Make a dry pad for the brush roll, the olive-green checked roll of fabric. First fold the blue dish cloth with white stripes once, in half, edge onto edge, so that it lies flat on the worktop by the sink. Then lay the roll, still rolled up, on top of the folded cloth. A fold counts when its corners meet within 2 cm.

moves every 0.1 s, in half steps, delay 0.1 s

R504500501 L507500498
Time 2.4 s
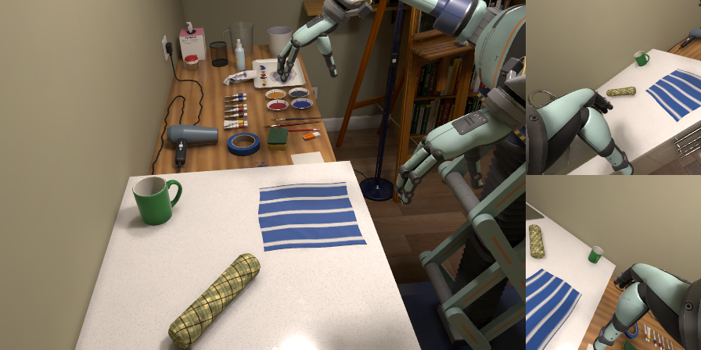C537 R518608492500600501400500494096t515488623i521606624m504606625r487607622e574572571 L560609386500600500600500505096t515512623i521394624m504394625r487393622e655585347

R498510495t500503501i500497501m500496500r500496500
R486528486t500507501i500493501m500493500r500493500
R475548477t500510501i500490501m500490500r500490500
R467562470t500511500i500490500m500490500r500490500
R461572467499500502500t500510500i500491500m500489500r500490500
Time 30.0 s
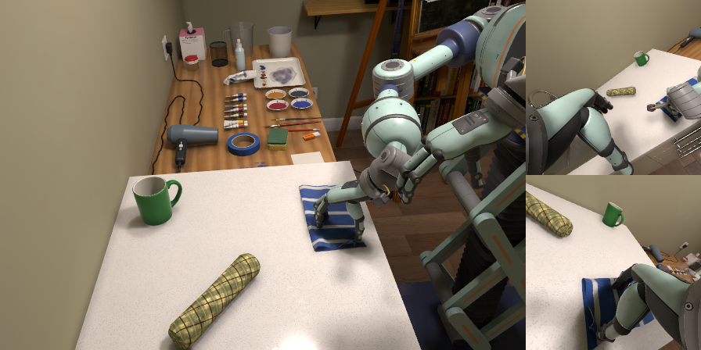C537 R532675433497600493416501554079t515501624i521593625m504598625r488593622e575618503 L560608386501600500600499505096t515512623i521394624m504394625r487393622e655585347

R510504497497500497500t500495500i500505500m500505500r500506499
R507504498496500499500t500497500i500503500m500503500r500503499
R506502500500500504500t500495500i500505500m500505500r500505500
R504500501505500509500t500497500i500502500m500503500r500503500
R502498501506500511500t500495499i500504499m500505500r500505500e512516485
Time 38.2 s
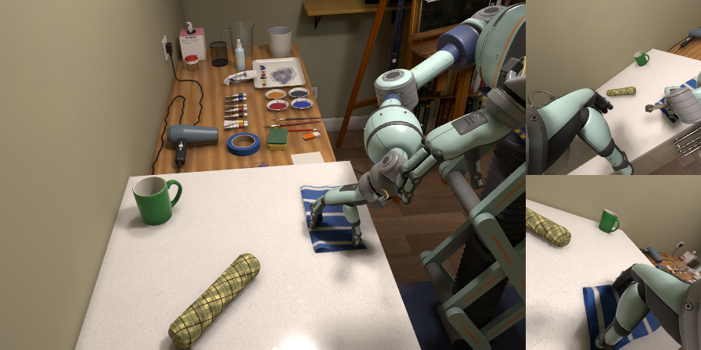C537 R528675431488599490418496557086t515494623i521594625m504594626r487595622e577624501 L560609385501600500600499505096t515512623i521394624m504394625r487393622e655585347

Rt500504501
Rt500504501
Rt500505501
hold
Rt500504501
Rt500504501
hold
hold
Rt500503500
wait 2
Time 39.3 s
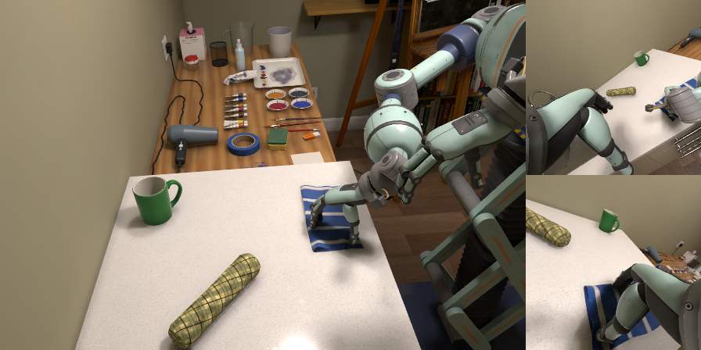C537 R528675431488599490418496557080t515500625i521594625m504595625r487595622e577624502 L560609385501600500600499505096t515512623i521394624m504394625r487393622e655585347

hold
Rt499501500
hold
hold
Rt499500500
hold
hold
hold
hold
hold
hold
Rt499500500
hold
hold
hold
Rt499499500
hold
hold
hold
hold
hold
hold
hold
hold
hold
hold
Rt499500500
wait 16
Rt499501500
hold
hold
hold
hold
hold
hold
hold
hold
hold
Rt499500500
hold
hold
hold
R500492504496500494500
R497480507494500489500e493482508
R495464513495494491500t501500500e483468517
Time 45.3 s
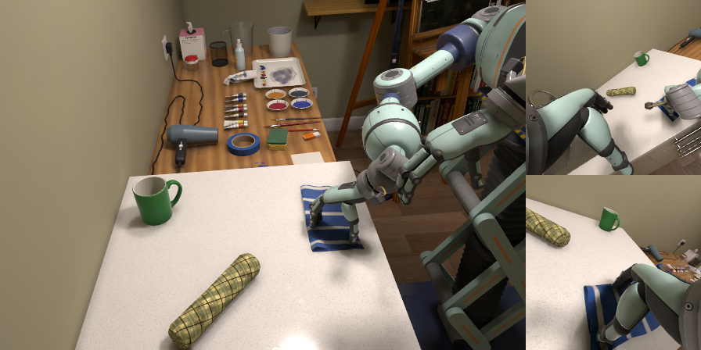C537 R527674431491599488418500557080t514499624i521594625m504595625r487595622e577624502 L560609385501600500600499505096t515512623i521394624m504394625r487393622e655585347

R496454516498486493500t501500500e479458522
R496458522502480494500e477460530
R499468525506480496500
R500478517505482498500
R502484505503486497500
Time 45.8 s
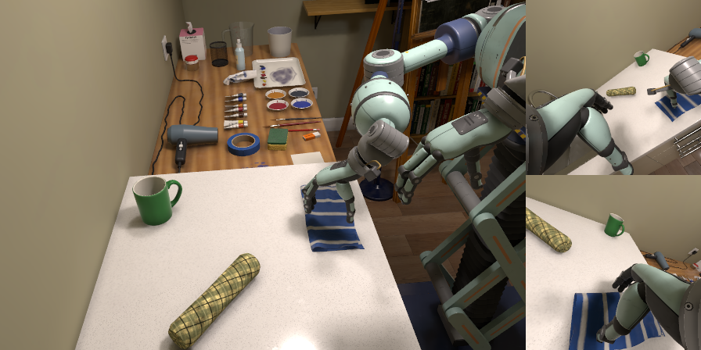C537 R526665436498599489411504545080t515499624i521594625m504595625r487595622e570614511 L560609386501600500600499505096t515512623i521394624m504394625r487393622e655585347

R502490501503492499500
hold
hold
hold
R506488522502498501500 L504522489502500505500t500497501i500503501m500503500r500504500
R507476542504494500500 L500546478504500510500t500494501i500507501m500507500r500507500
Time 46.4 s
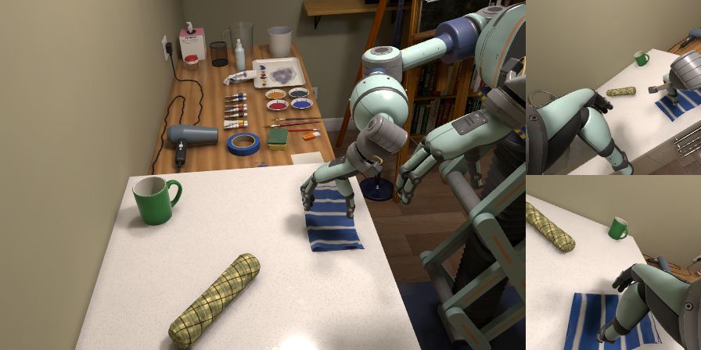C537 R526663436500600490409504540080t515499624i521594625m504595625r487595622e570613512 L560609385501600500600499505096t515512623i521394624m504394625r487393622e655585347

R507470548504492500500 L494558476506500513500t500491501i500509501m500510500r500509500
R509470549506492500500e483470547 L491560479506502513500i500505500m500505500r500505500e486598499
R510468556506492500500e485462550 L487564478506502513500t500495500i500504500m500505500r500505500e493586506
R511462569506492500500 L474570479505504515500t500496501i500502500m500502500r500504500
R513458581507490498500 L457570483502506516500t500484501i500509501m500506500
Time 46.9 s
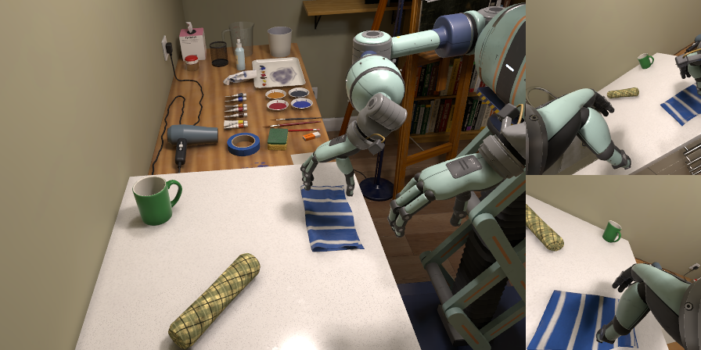C537 R527656449499600495406501534080t515499624i521594625m504595625r487595622e565605526 L555624380490599505599510505084t515502624i521404625m504403625r488403622e651620346

R512464582507490498500 L442566488499508514500t500499500i500502500m500502500e478520506
R510470577504490500500 L430554492496510511500t500492500i500505500m500503500e452514507
R509476570503492499500 L420538496494510509500t500507499i500497499m500499500e425524515
R508478566503494499500 L416526501493510508500e402544530
R510480562503494499500 L412518510488510508500e389552542
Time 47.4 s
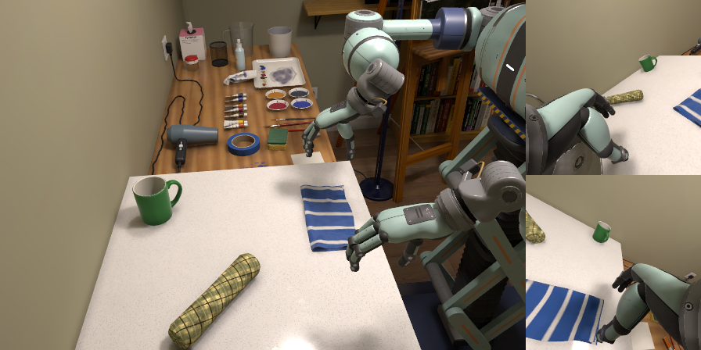C537 R529647471500600499403500525080t515499624i521594625m504595625r487595622e563599548 L536640377479598506598521498070t515494625i521410626m504408625r488406622e645629349

R512484563502494501500 L406516514487512506500
R511484565500494500500 L402510515487512506500
R509484564501494498500 L399508516487512506500
R510484566501494498500 L398510518487514506500
R511484569500494500500 L399510516487514506500
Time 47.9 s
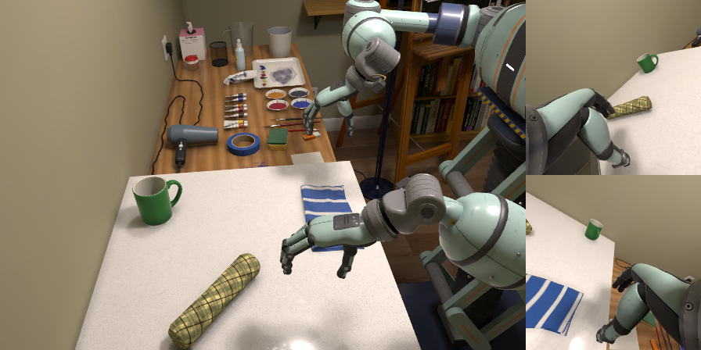C537 R531643488500600500402500520080t515499624i521594625m504595625r487595622e566597567 L509645380475597498596524484078t515500624i521407625m504407625r488406622e620638360

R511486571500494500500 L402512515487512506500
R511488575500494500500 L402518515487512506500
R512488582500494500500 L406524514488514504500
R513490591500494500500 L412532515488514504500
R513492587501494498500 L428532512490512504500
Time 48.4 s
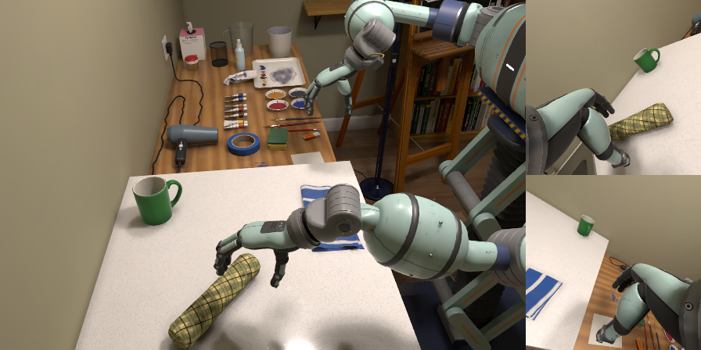C537 R534640509499600500401499514080t515499624i521594625m504595625r487595622e575596588 L481652383471595491592525469078t515500624i521407625m504407625r488406622e597636376

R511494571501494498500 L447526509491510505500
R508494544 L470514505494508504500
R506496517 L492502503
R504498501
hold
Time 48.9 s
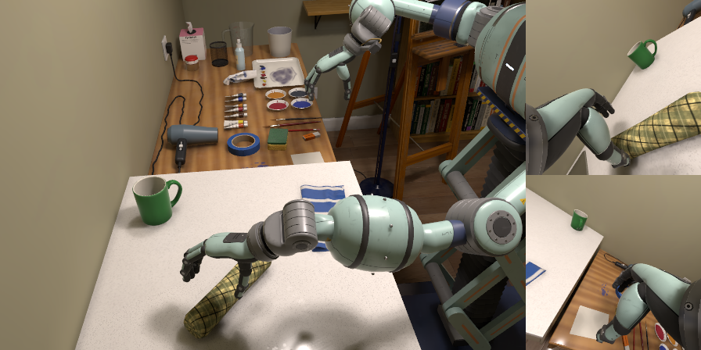C537 R535638525500600500400500510080t515499624i521594625m504595625r487595622e585597603 L467659385468594488588524459078t515500624i521407625m504407625r488406622e586631387

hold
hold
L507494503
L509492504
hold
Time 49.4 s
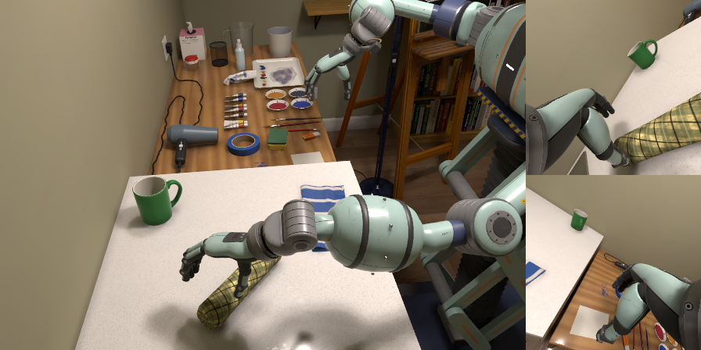C537 R535639525500600500400500510080t515499624i521594625m504595625r487595622e585597603 L467659385468594488588525459078t515500624i521407625m504407625r488406622e586631387

hold
L519498512505508498500
L532498523513516494500
L538500530517520490500
L541504533520524488500
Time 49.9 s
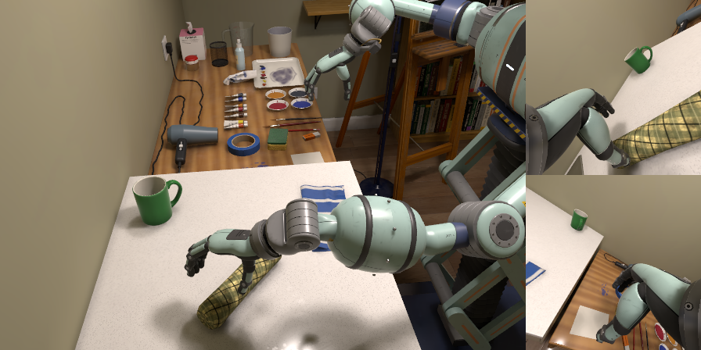C537 R535639525500600500400500510080t515499624i521594625m504595625r487595622e585597603 L470658388470595494586525455078t515500624i521407625m504407625r488406622e587632385

L542508534520524488500
L539514531517522490500
L528528522511516494500
L515544510505506498500
L509550504
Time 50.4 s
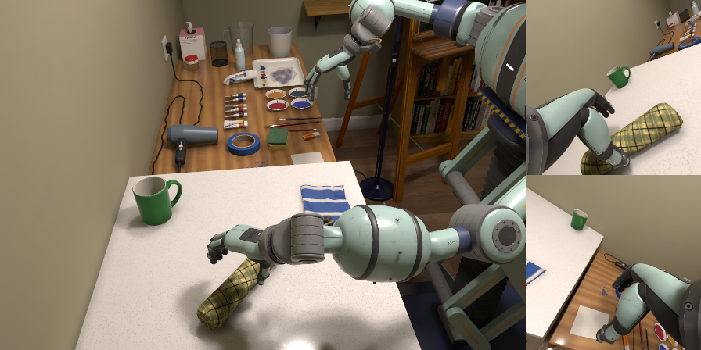C537 R535639525500600500400500510080t515499624i521594625m504595625r487595622e585597603 L479663397479597514577525442078t515500624i521407625m504407625r488406622e588634386

L508544501
L508522501500500500500
L508504501
hold
L508496501
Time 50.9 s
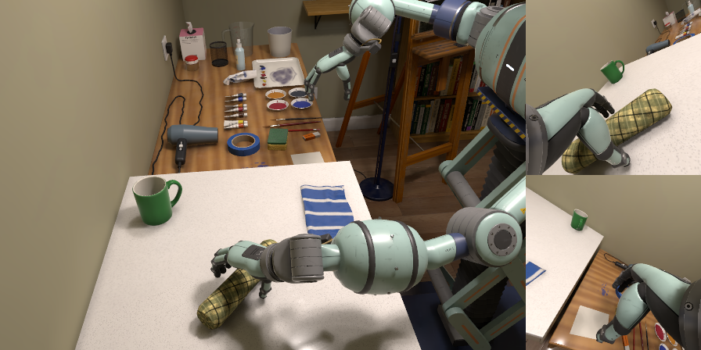C537 R535639525500600500400500510080t515499624i521594625m504595625r487595622e585597603 L479672397480597515577525441078t515500624i521407625m504407625r488406622e588637387

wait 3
L508498501
hold
hold
L508496501
hold
Lt500497500i500505500m500504500r500504500
Lt500493500i500508500m500507500r500507500
Lt500490500i500510500m500510500r500510500
Lt500489500i500511500m500510500r500510500
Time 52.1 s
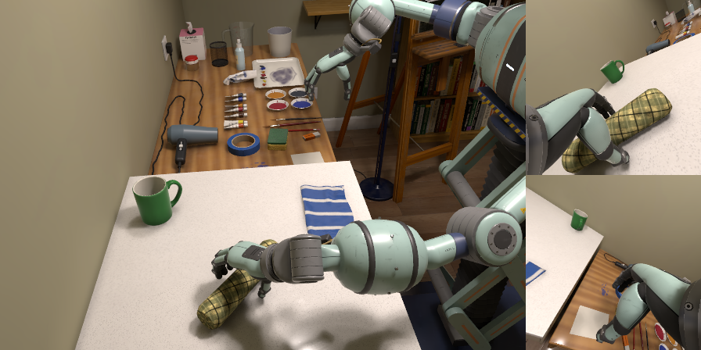C537 R535639525500600500400500510080t515499624i521594625m504595625r487595622e585597603 L479672397480597515577525441068t515495624i521413625m504412625r488411622e588637388

Lt500489500i500511500m500511500r500510500
Lt500490500i500511500m500511500r500510500
Lt500490500i500499500m500510500r500510500
Lt500501500i500500501m500500499r500505500
Lt500493499i500504499m500500499r500501500
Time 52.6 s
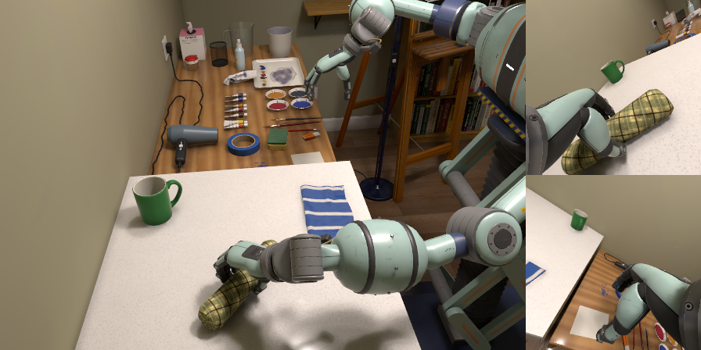C537 R535639525500600500400500510080t515499624i521594625m504595625r487595622e585597603 L479672397480597515577525441045t515485625i521423625m504425626r487425622e588637388

Lt501484497i500510499m500502499r500502499
Lt501479496i500511498m500505499r500503499
hold
Lt501479496i499513498m500508499
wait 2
Lm500506498
hold
L508488501
L508470501
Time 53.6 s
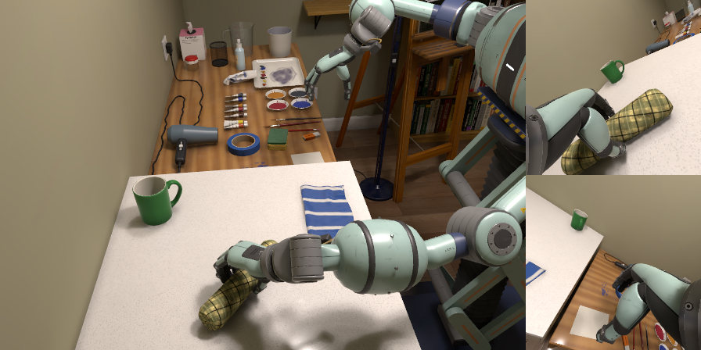C537 R535639525500600500400500510080t515499624i521594625m504595625r487595622e585597603 L479672397480597515577525441042t515483624i521426626m504426625r487425622e588637388

L509448504
L514434508502500501500
L518436514
L522452520
L521472517
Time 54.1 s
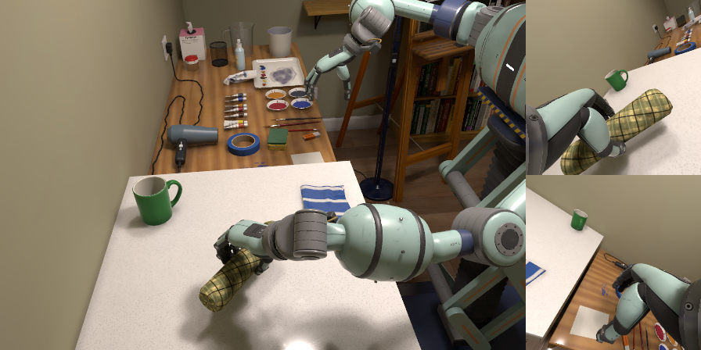C537 R535638525500600500400500510080t515499624i521594625m504595625r487595622e585597603 L481659399480597515577525441042t516483625i520426626m504426625r487425621e588635385

L513488510
hold
hold
Lt500478496i500511498
L515494512500496500500
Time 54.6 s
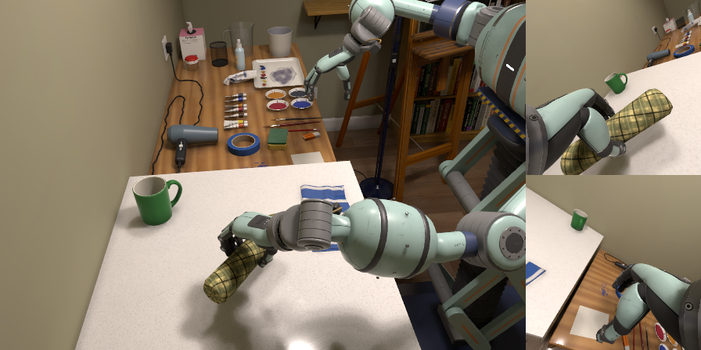C537 R535639525500600500400500510080t515499624i521594625m504595625r487595622e585597603 L482657401480597515577525442042t516483625i520426626m504426625r487425621e590636383

L531492531501486498500
L547492549499478497500
L561492563499474497500e531532487
L568490572499472497500
L574492579500470496500
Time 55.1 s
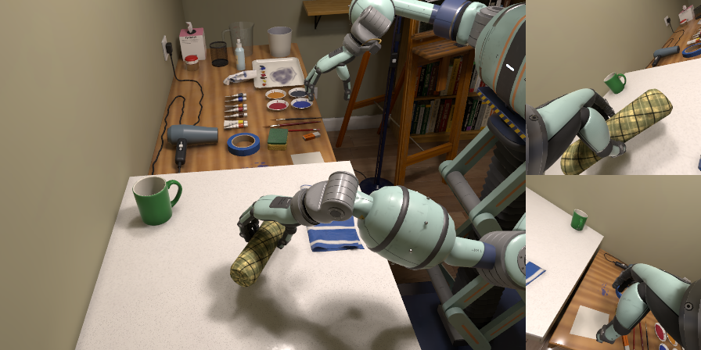C537 R535639525500600500400500510080t515499624i521594625m504595625r487595622e585597603 L493656412480597510587522456042t515483625i521426626m504426625r487425621e598643379

L574494583501470496500
L574496583501470496500
L576498584500472494500t499478495m501506499
L576500584500472494500
L574504579500474494500
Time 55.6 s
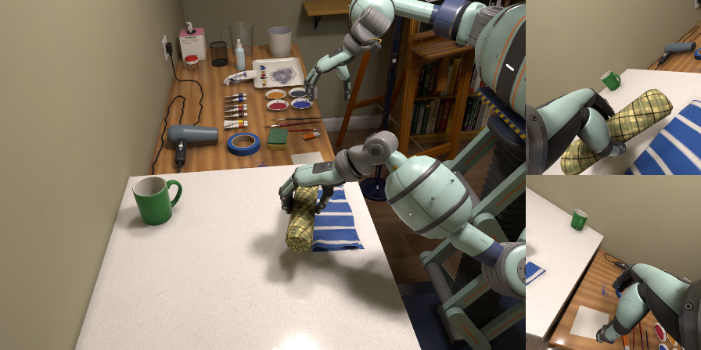C537 R535639525500600500400500510080t515499624i521594625m504595625r487595622e585597603 L513655433482598503597518482042t515483625i521426626m504426625r487425621e603651380

L571510576501476496500
L560520565501480496500
L541536544500488496500
L523548524499494497500
L512546509
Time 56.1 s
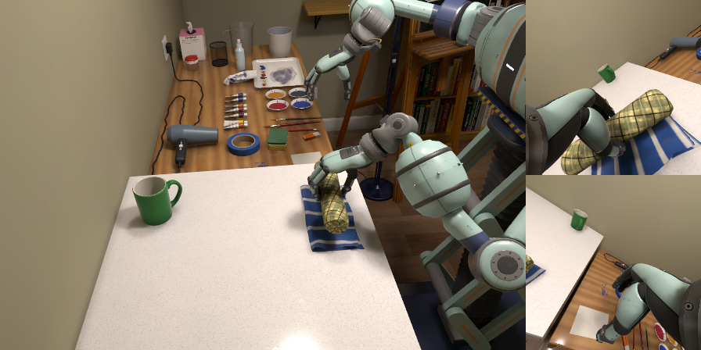C537 R535639525500600500400500510080t515499624i521594625m504595625r487595622e585597603 L528662450485599500599515500042t515483625i521426626m504426625r487425622e602659391

L506538502
L503530499
L503522499
L504510501
hold
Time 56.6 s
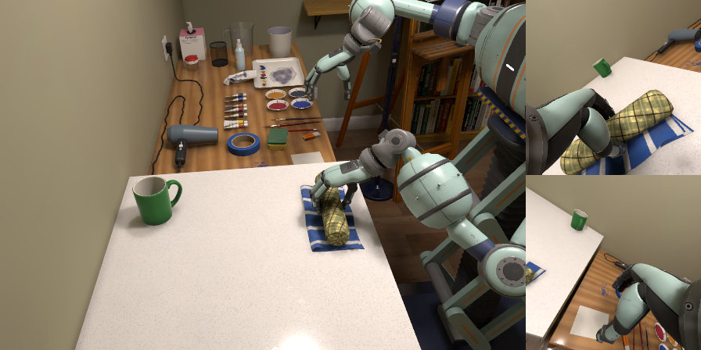C537 R535639525500600500400500510080t515499624i521594625m504595625r487595622e585597603 L528671450485599500599515501042t515483625i521426626m504426625r487425622e607664391

hold
L502500501t501481496i500510498m500505499r501502500
Lt500491499i500505500m500502500r500501500
Lt499500500i500499500m500499500r499500500
Lt500501500r500499500
Li500499500m500499500r500499500
Lt500501500m500499500r500499500
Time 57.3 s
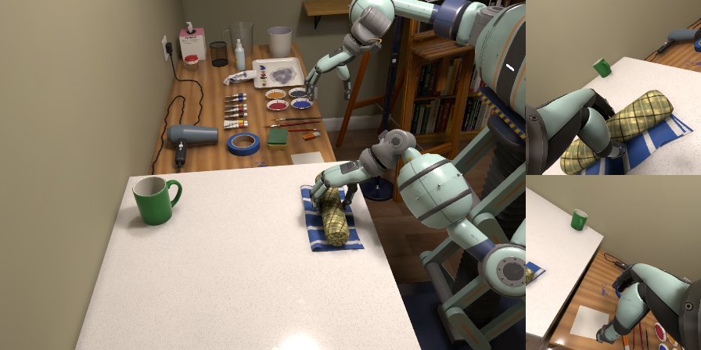C537 R535639525500600500400500510080t515499624i521594625m504595625r487595622e585597603 L528671450485599500599515501045t514485625i521425626m504424626r487424622e607664391

Lt500502500i500498500m500498500r500498500
Lt500505500i500494500m500495500r500494500
Lt500507500i500491500m500492500r500491500
Lt501508500i500490500m500490500r500490500
Lt501508500i500491500m500491500r500491500
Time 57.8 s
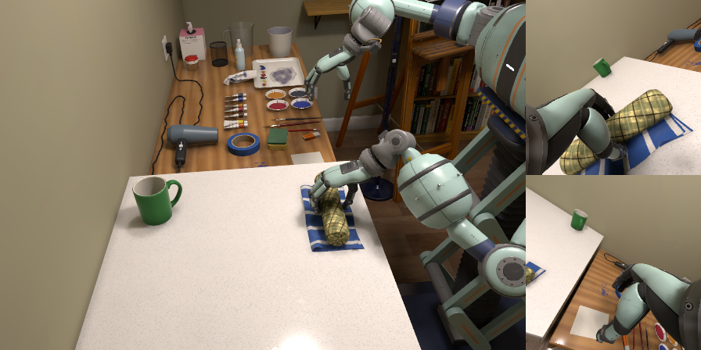C537 R535639525500600500400500510080t515499624i521594625m504595625r487595622e585597603 L528671450485599500599515501056t514489625i521418626m504419626r487418622e607664391

hold
hold
L503480499
L503456499
L504432500
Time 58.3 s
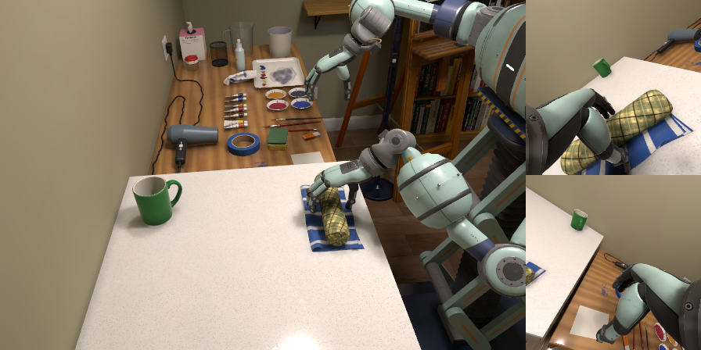C537 R535639525500600500400500510080t515499624i521594625m504595625r487595622e585597603 L528670450485599500599515501072t515497625i521409626m504410626r487409622e606664391

L509416499501498498500e452462511
L523408501e451458509
L539406500
L545420501
L540438501e471458493
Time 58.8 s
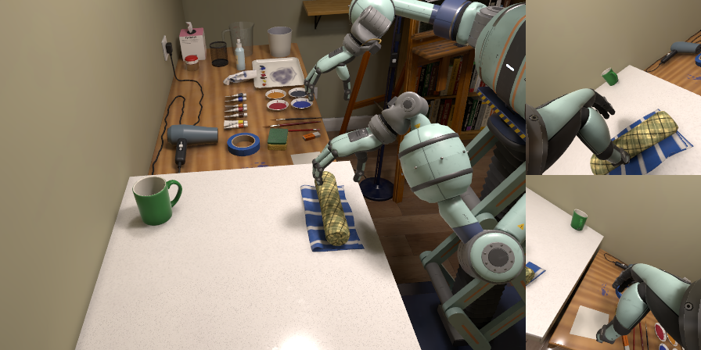C537 R535639525500600500400500510080t515499624i521594625m504595625r487595622e585597603 L533648450485599500599515502073t515497625i521409626m504410626r487409622e596655393

L525464501e483462484
L511486500
hold
hold
L502498501
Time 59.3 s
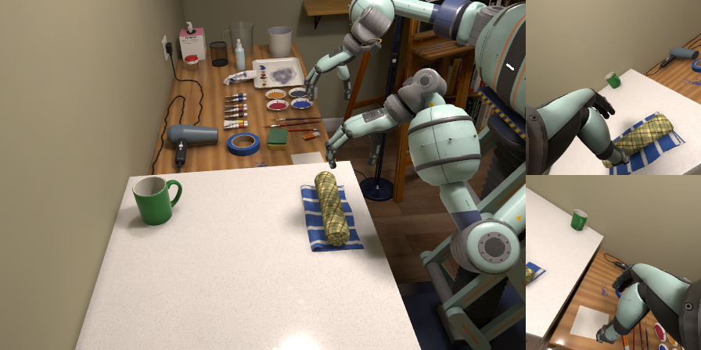C537 R535639525500600500400500510080t515499624i521594625m504595625r487595622e585597603 L538639450485599500599515502073t515497625i521409626m504410626r487409622e592648391

hold
hold
hold
hold
hold
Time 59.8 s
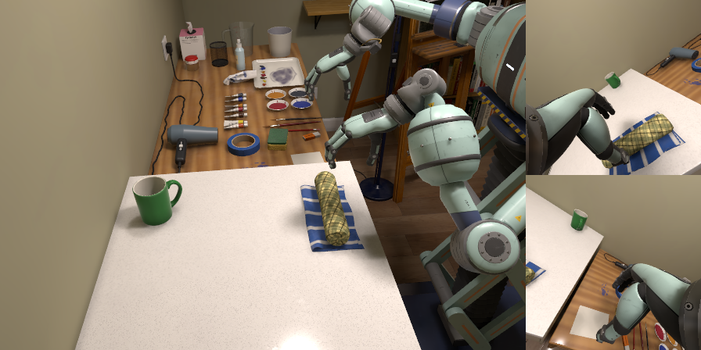C537 R535639525500600500400500510080t515499624i521594625m504595625r487595622e585597603 L538639450486599500599514502073t515497625i521409626m504410626r487409622e592648391

hold
hold
hold
hold
hold
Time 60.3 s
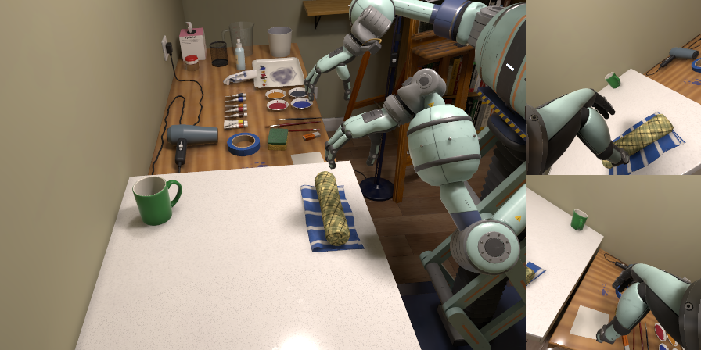C537 R535639525500600500400500510080t515499624i521594625m504595625r487595622e585597603 L538639450486599500599514502073t515497625i521409626m504410626r487409622e592648391

done
